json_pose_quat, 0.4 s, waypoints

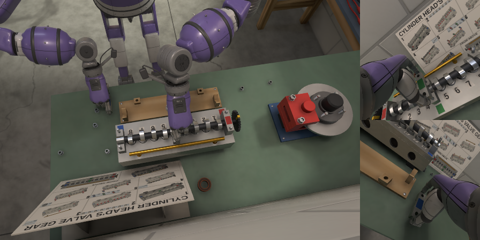R 404 -125 20, 0 0 -100, 100 -1 0, 47, tips 15 4 125, 15 88 126, 6 45 63, -10 43 56. L 600 102 174, 0 0 -100, -100 1 0, 47, tips 14 -3 125, 15 -87 125, 6 -44 63, -10 -42 56. Base. Camera 843 51 868, -35 9 -93, 19 98 3
{"right": {"position": [0.404, -0.125, 0.020], "rotation": [0.002, 0.711, 0.704, 0.001], "gripper": 0.047, "thumb": [0.015, 0.004, 0.125], "index": [0.015, 0.088, 0.126], "middle": [0.006, 0.045, 0.063], "ring": [-0.010, 0.043, 0.056]}, "left": {"position": [0.600, 0.102, 0.174], "rotation": [0.003, -0.705, 0.709, 0.000], "gripper": 0.047, "thumb": [0.014, -0.003, 0.125], "index": [0.015, -0.087, 0.125], "middle": [0.006, -0.044, 0.063], "ring": [-0.010, -0.042, 0.056]}, "base": [0.000, 0.000, 0.000]}

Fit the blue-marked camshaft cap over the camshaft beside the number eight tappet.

{"right": {"gripper": 0.032, "thumb": [0.016, 0.022, 0.124], "index": [0.016, 0.072, 0.125], "ring": [-0.010, 0.042, 0.057]}, "left": {"position": [0.599, 0.102, 0.165], "gripper": 0.032, "thumb": [0.016, -0.022, 0.124], "index": [0.016, -0.068, 0.124], "middle": [0.006, -0.045, 0.063], "ring": [-0.010, -0.042, 0.057]}}
